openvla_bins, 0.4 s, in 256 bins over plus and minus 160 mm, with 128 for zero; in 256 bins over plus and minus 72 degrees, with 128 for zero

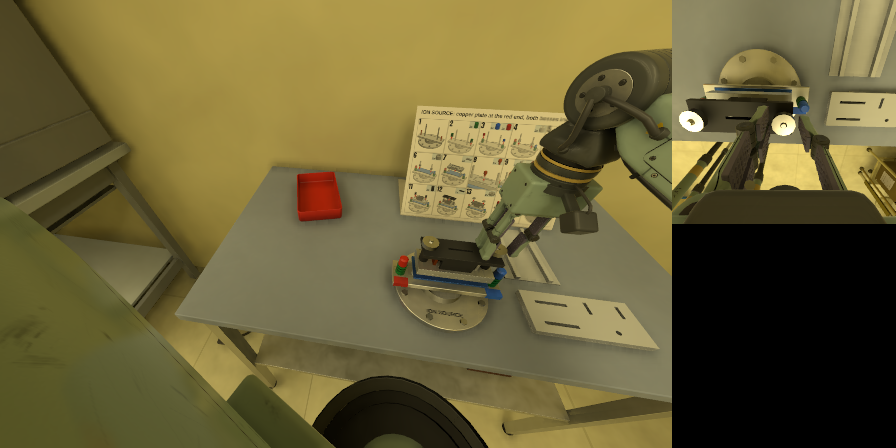R 292 38 409, -1 71 71, 99 10 -9, 38. Base. Head 33 45. Camera 1330, 0 -71 -71

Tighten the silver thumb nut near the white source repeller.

128 128 128 128 128 127 50 128 128 128 128 128
